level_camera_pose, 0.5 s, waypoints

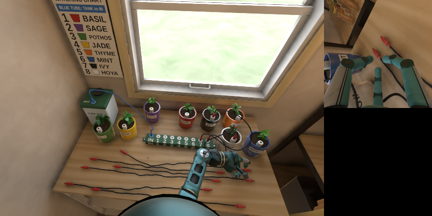R 386 773 294, 69 72 1, -72 69 -1, 28, tips 0 -22 152, 19 11 152, -19 11 152. Base. Head 6 48. Camera 818, 0 75 66, 100 0 0
R597693324569572501428569499028t500500500i500500500m500500500 B500500500 E500500

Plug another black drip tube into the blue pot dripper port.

R603697324569572501428569499028
